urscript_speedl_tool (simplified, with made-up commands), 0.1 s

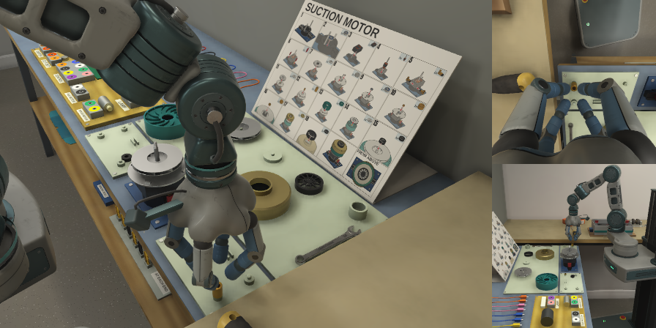R -38 471 416, 0 100 0, 20 0 98, 26, tips 0 -22 157, 22 0 158, 0 22 157, -22 0 158. Base. Camera 1349, 1 58 81, 100 -1 0

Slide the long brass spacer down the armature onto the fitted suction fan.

speedl(in_tool([-0.002, -0.005, 0.062, 0.00, 0.00, 0.00]), a=5)
rq_move(213)
set_thumb([0.000, 0.000, 0.000])
set_index([0.000, 0.000, 0.000])
set_middle([0.000, 0.000, 0.000])
set_ring([0.000, 0.000, 0.000])
set_base([0.000, 0.000, 0.00])
